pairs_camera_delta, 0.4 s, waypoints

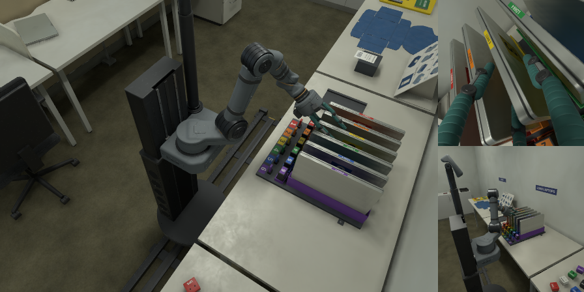R 480 -57 1288, 70 69 16, -54 67 -51, 60. Base. Camera 1192, 0 -61 -79

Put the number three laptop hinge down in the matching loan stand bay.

position x=-17 y=-80 z=-88
